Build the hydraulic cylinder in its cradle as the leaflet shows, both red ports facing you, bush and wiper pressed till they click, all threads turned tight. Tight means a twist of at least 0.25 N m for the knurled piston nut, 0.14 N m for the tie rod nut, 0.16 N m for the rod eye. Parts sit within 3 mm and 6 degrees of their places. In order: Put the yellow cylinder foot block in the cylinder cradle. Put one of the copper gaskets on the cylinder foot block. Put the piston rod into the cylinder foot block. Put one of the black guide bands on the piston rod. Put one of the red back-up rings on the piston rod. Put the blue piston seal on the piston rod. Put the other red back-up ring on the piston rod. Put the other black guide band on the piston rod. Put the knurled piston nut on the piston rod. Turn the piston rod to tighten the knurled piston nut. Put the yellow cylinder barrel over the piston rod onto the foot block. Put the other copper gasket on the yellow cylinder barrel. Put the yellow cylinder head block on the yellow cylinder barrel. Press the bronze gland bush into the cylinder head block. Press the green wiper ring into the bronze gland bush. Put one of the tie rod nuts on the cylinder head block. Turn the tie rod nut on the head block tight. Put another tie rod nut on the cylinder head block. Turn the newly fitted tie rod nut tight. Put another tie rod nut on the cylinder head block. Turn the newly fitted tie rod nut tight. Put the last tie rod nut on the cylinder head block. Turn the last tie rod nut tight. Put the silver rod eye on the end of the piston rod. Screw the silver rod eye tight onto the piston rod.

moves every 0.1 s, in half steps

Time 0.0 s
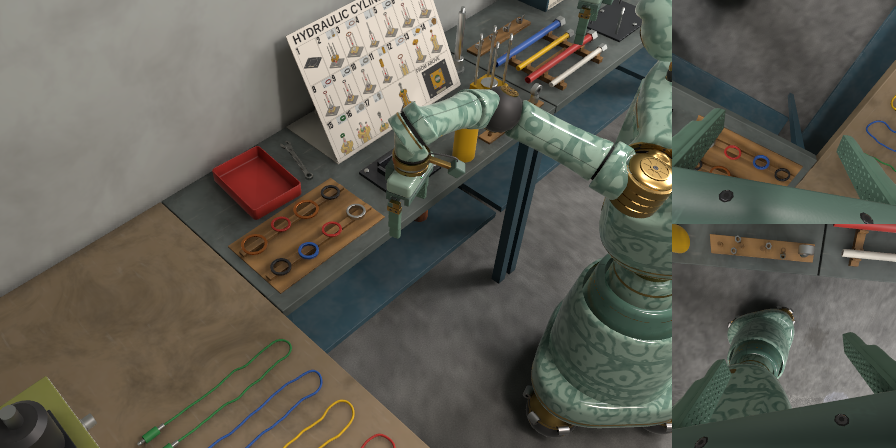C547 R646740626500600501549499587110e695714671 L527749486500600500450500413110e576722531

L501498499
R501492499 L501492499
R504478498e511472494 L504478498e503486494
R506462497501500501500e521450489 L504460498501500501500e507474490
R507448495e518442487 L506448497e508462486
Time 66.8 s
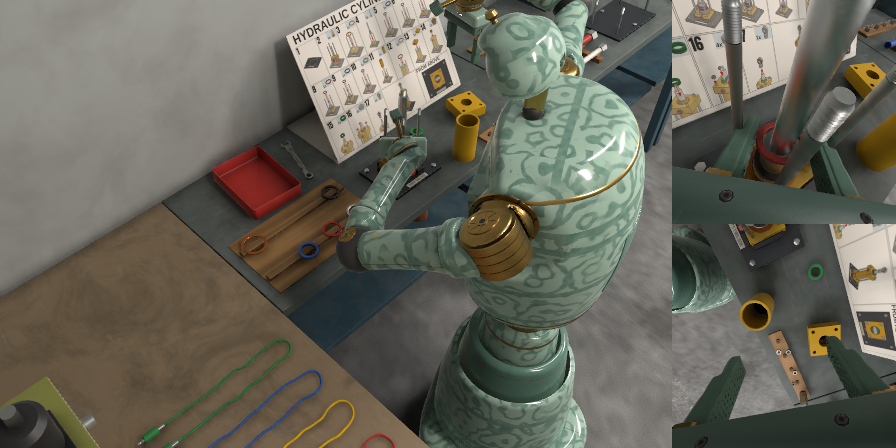C547 R570746616499600500445499584079e636721627 L532789592503549587600501496048e502766477

hold
hold
L500494494
L500490492
L498498493
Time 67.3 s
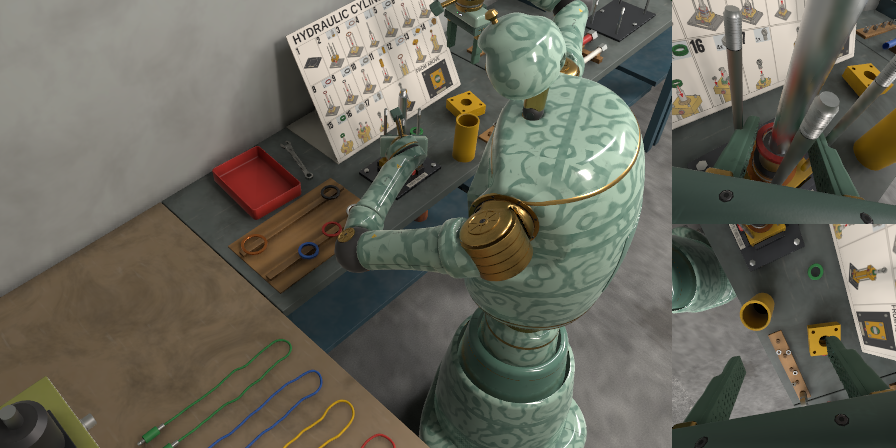C547 R570746616499600500445499584079e636721627 L532788591503549587600501496048e502765477

L500506497
L501510499
L503508500
L500506500
hold
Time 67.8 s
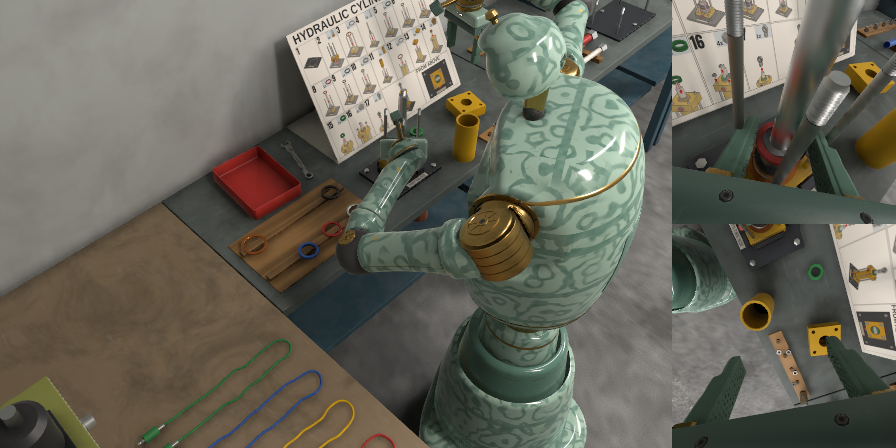C547 R570746616499600500445499584079e636721627 L532790591503548587600501496048e502766476

hold
hold
L500494503
L502488507
L500488506
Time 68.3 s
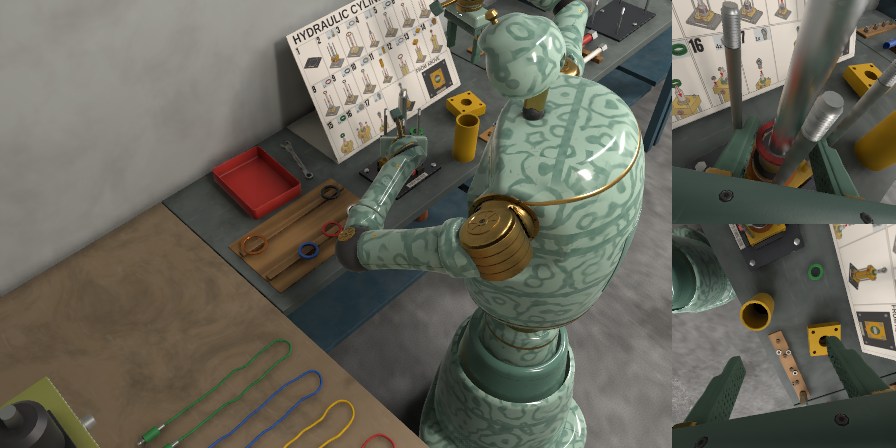C547 R570746616499600500445499584079e636721627 L532788592503549587600501496048e502765477

hold
hold
hold
L500500500
L500502500
L500502500501502499500
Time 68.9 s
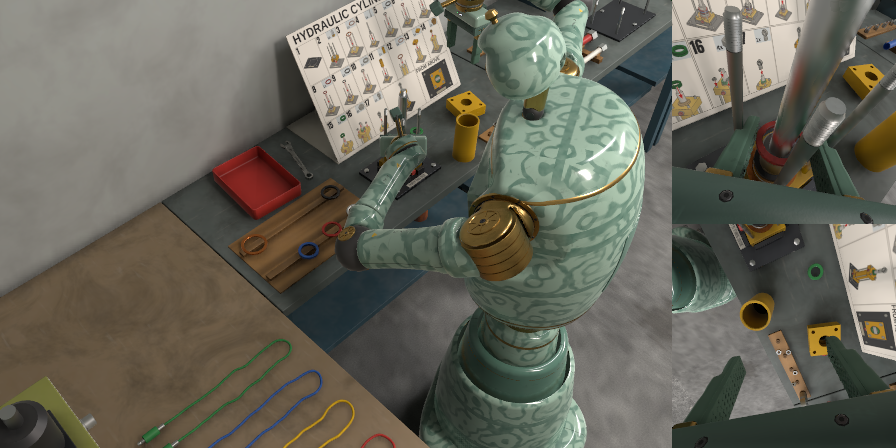C547 R570746616499600500445499584079e636721627 L532788592503549587600501496048e502765477

L501504499
L500504500500500500500
L500502500
L501500499
L501502496
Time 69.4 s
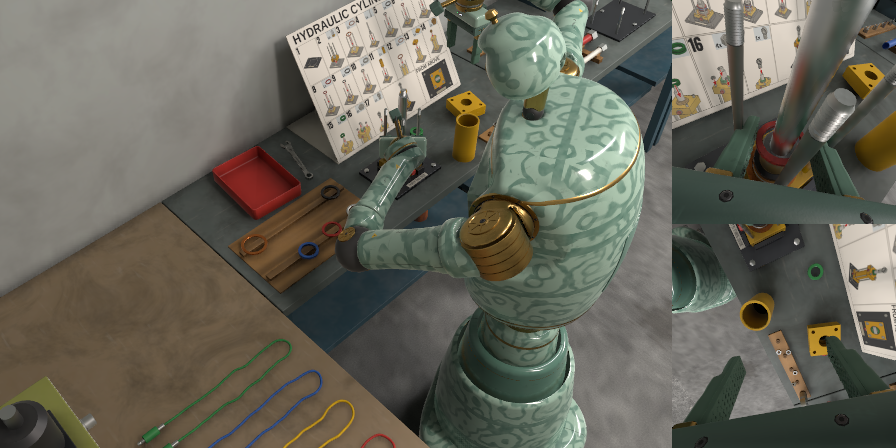C547 R570746616499600500445499584079e636721627 L532789592504549587600500496048e502765477

L501502499
hold
L500500500
L500502497
hold
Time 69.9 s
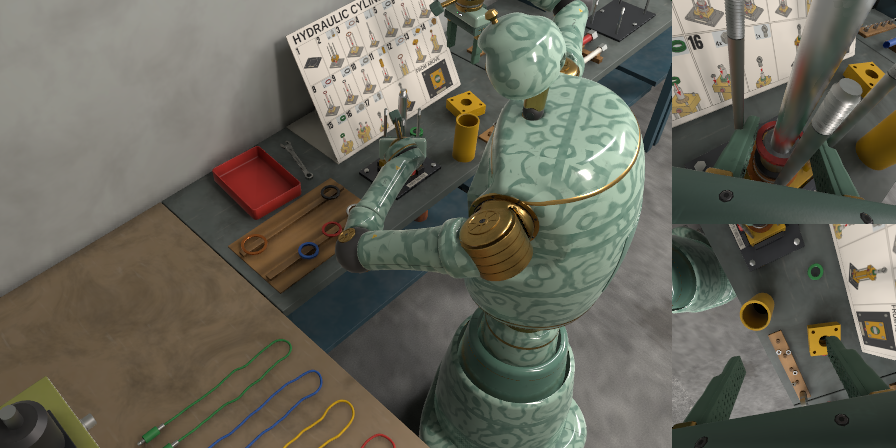C547 R570746616499600500445499584079e636721627 L532790592504549587600500496048e502766477

L501502501
hold
L500502500
L500504497
L500506497
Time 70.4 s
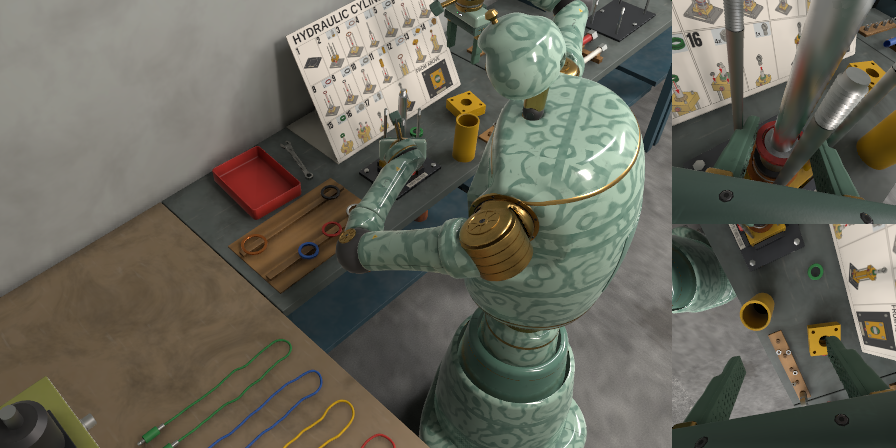C547 R570746616499600500445499584079e636721627 L532791592504549587600500495048e502766477

L500504500
hold
hold
hold
L501512499
L501524499e511518494
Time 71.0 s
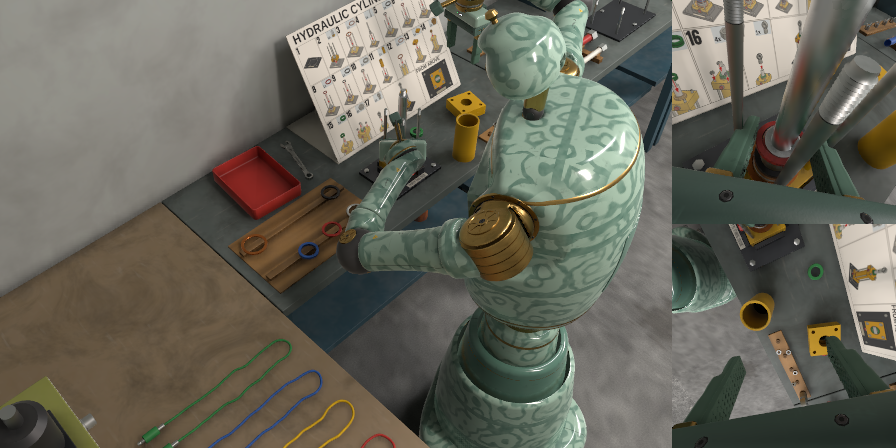C547 R570746616499600500445499584079e636721627 L532792592504549587600500495048e503767477

L500526500
L501522499
L501514499
hold
hold
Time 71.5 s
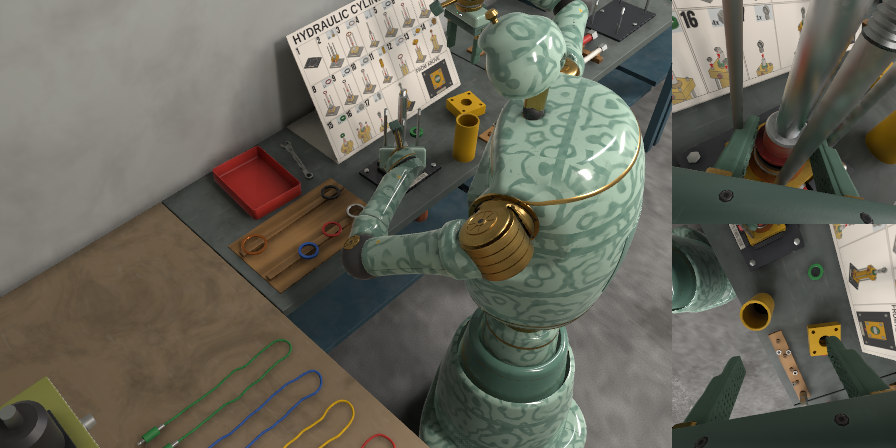C547 R570746616499600500445499584079e636721627 L532797592504549587600500496048e505770476

hold
L500498500500500500510
L500498500500500500503
L499496486
L498492463
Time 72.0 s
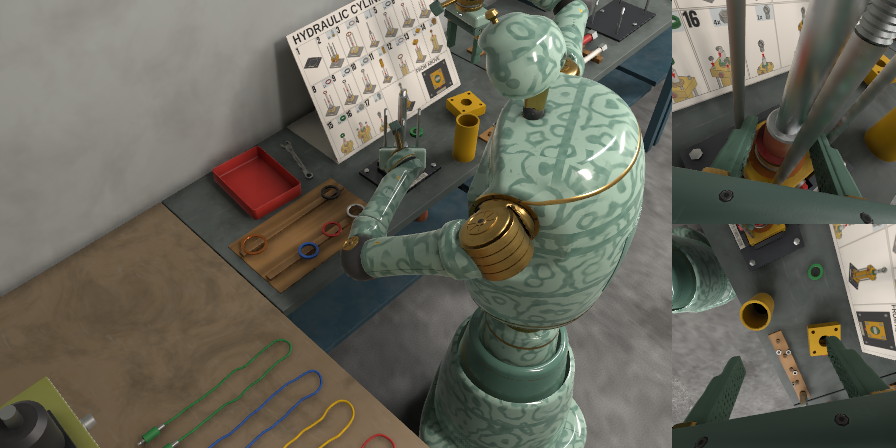C547 R570746616499600500445499584079e636721627 L532797590504549587600500496051e504770475

L497486438
L494484418
L479488410500500500513e471502416
L454496411e468490405
L433504414e465474400
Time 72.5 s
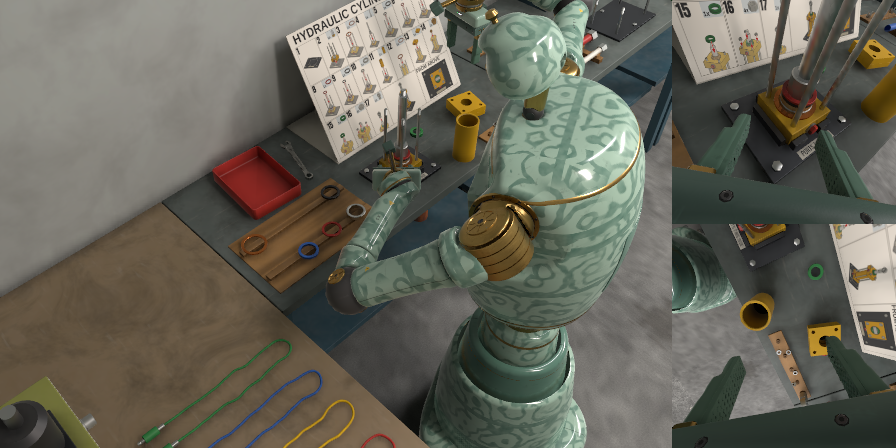C547 R570746616499600500445499584079e636721627 L525794568503549587600501496064e497770455

L420510416e465460400
L413512417499500499500e471452402
L410512417
L412514416
L412514416
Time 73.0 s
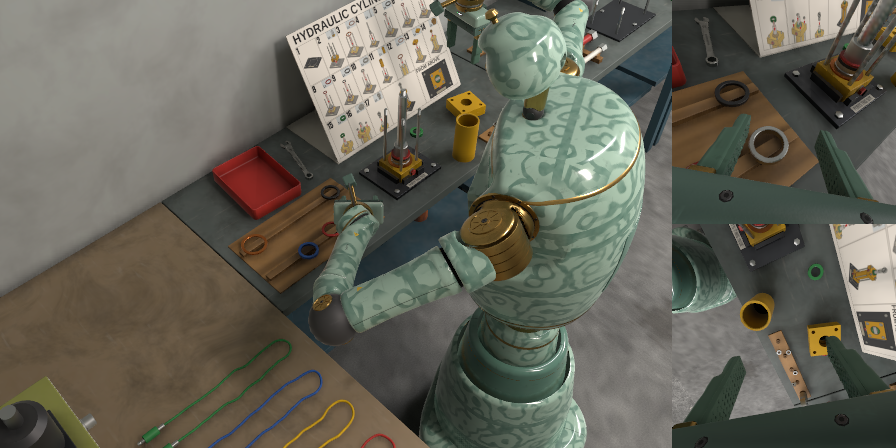C547 R570746616499600500445499584079e636721627 L501798545504549587600500496064e490757429

L412512419
L412512419
L412512419499498499500
L413512420e489410485
L426510432e495440490
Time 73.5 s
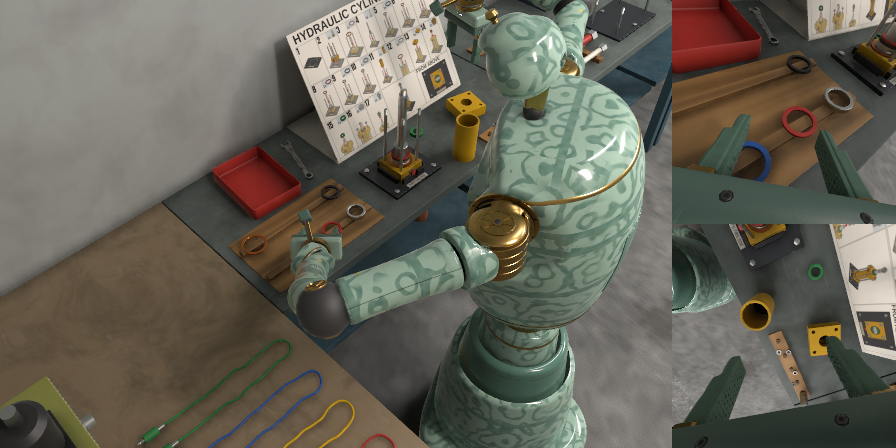C547 R570746616499600500445499584079e636721627 L478801522503549587600500496064e487733417

L448508450e500468492
L470506470e501486496
L488502489e501496499
hold
hold
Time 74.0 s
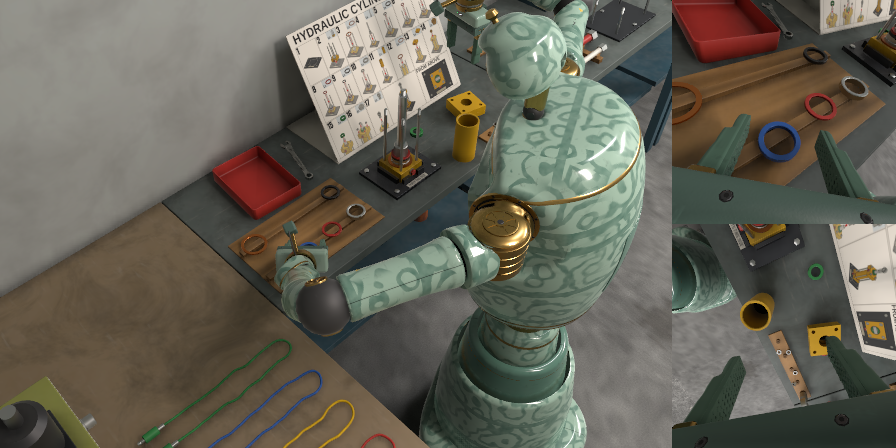C547 R570746616499600500445499584079e636721627 L472802517504550587600500496064e487729416

hold
L502520510
L504540520
L505540521501500501500
L502526515
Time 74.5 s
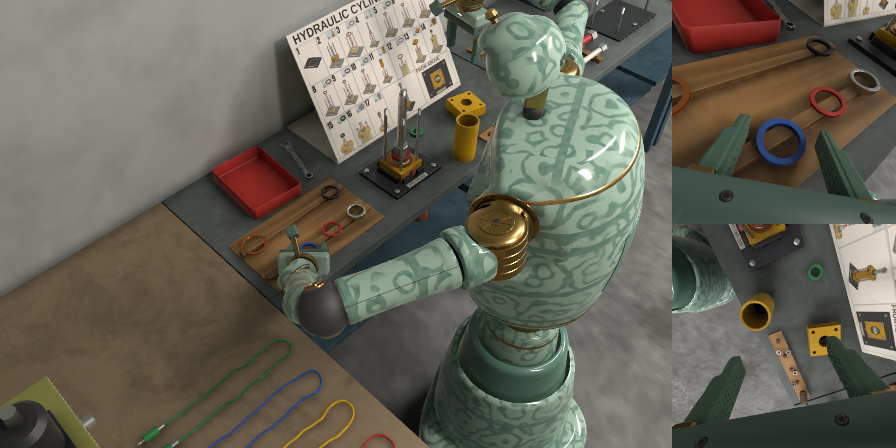C547 R570746616499600500445499584079e636721627 L472809521503549587600500496064e486735419

L502512507
hold
hold
hold
L500500500500500500460
L500500500500500500460
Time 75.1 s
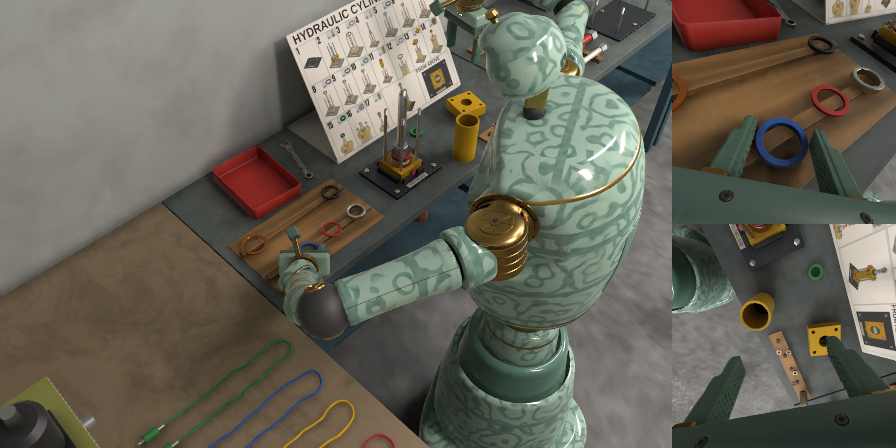C547 R570746616499600500445499584079e636721627 L472810522503549587600500496048e486737420

L500500500500500500460
L501500499500500500490
L501500499500500500490
L501500499500500500490
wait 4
L503474500
L507446507
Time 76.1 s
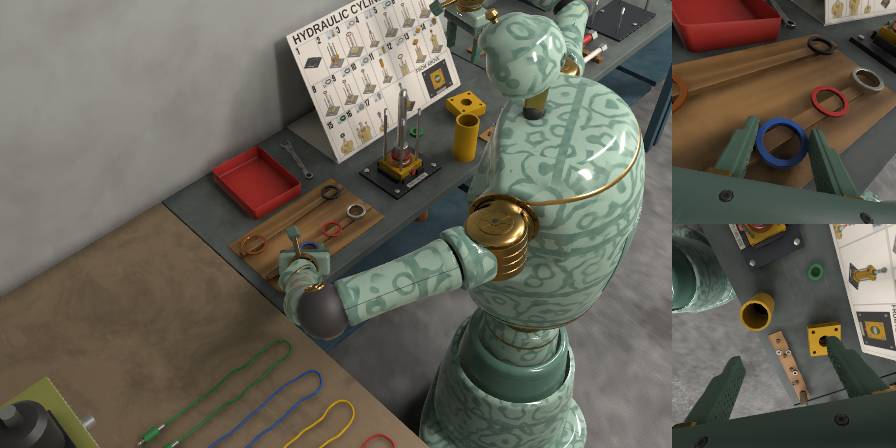C547 R570746616499600500445499584079e636721627 L473809521503549587600501496048e486736419

L525428532
L546422556
L558420570
L564422572
L564422572
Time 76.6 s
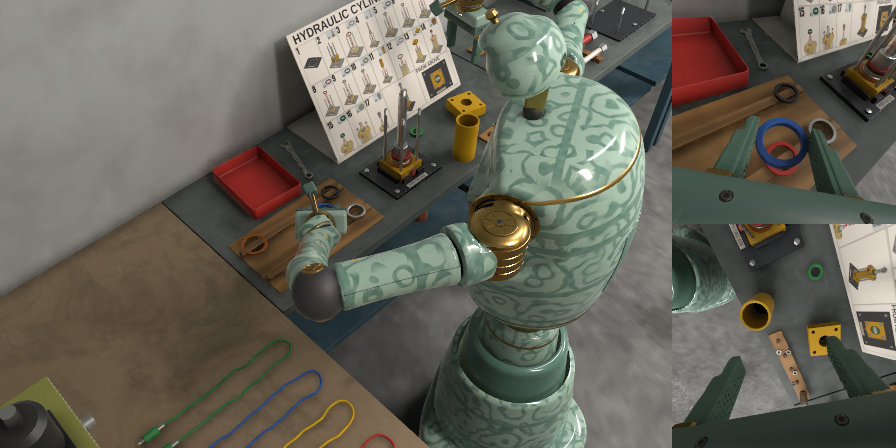C547 R570746616499600500445499584079e636721627 L485788536503549587600500496048e484728424

L562422574e489488550
L564424575500502500500e490484558
L564424572
L564422572
L564422572
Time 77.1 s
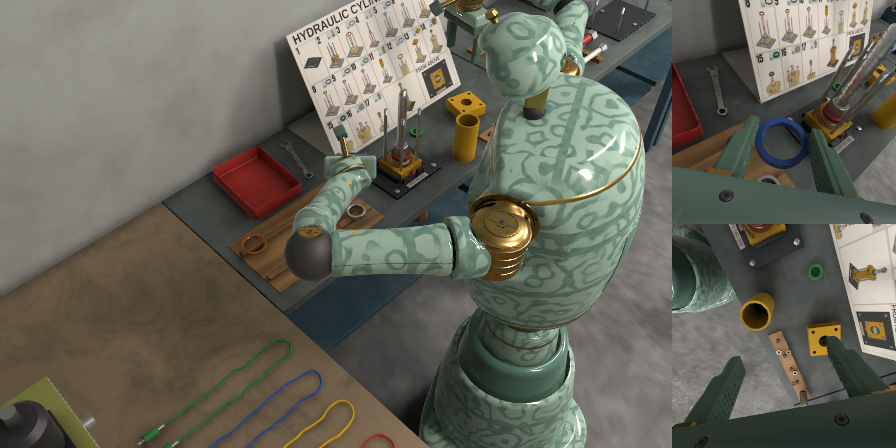C547 R570746616499600500445499584079e636721627 L502767556504549587600500496048e482721441

L562424574
L562424574
L562424574501500501500
L562426574
L567446578e536466591
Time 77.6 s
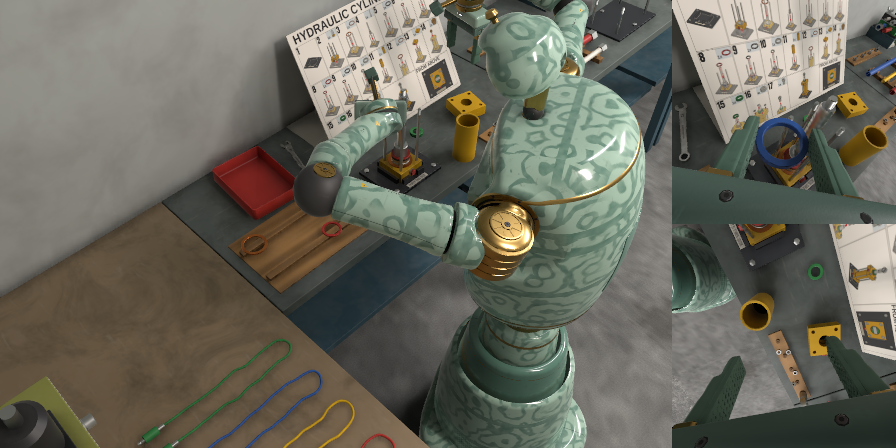C547 R570746616499600500445499584079e636721627 L520747577504549587600501496048e487707465

L568468579e538488589
L556486566e534500575
L539494544
L519500520
hold
